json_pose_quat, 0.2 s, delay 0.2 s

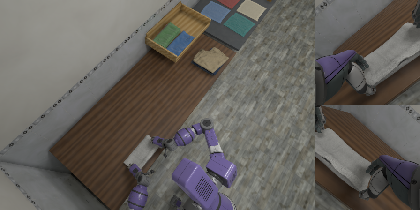R 495 -130 61, 2 0 -100, 99 12 2, 60, tips 15 9 125, 21 84 126, 4 85 126, -13 85 121. L 498 116 60, 1 0 -100, -99 11 -1, 60, tips 15 -9 124, 21 -84 126, 4 -84 125, -12 -85 122. Base. Camera 312 146 1583, 24 -33 -91, -79 -61 2
{"right": {"position": [0.495, -0.130, 0.061], "rotation": [0.006, 0.663, 0.749, 0.005], "gripper": 0.060, "thumb": [0.015, 0.009, 0.125], "index": [0.021, 0.084, 0.126], "middle": [0.004, 0.085, 0.126], "ring": [-0.013, 0.085, 0.121]}, "left": {"position": [0.498, 0.116, 0.060], "rotation": [0.004, -0.667, 0.745, -0.003], "gripper": 0.060, "thumb": [0.015, -0.009, 0.124], "index": [0.021, -0.084, 0.126], "middle": [0.004, -0.084, 0.125], "ring": [-0.012, -0.085, 0.122]}, "base": [0.000, 0.000, 0.000]}

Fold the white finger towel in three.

{"right": {"position": [0.489, -0.127, 0.067], "rotation": [0.006, 0.662, 0.749, 0.004], "ring": [-0.013, 0.084, 0.121]}, "left": {"position": [0.492, 0.113, 0.066], "rotation": [0.007, -0.664, 0.748, -0.006], "thumb": [0.015, -0.008, 0.124], "index": [0.021, -0.084, 0.125], "ring": [-0.013, -0.085, 0.122]}}
